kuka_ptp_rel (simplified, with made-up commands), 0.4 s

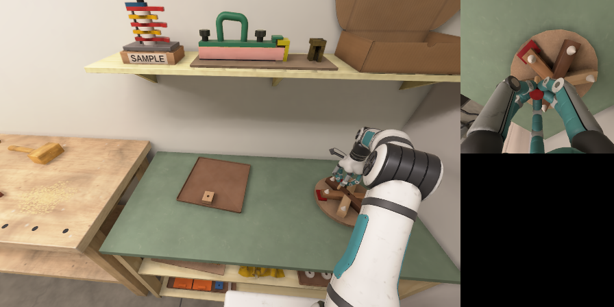R joints 27 46 71 0 64 72, 650 -297 164, 0 0 -100, -16 -99 0, 19, tips 0 -15 145, 14 -4 146, 10 14 146, -11 16 147, -18 -5 146. Torso joints 781. Base. Camera 28 192 831, 76 6 -65, 8 -100 0

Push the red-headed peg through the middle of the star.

PTP_REL {A1 4.50, A2 7.05, A3 -11.31, A4 0.01, A5 4.26, A6 -4.50}
GRIP(24.9)
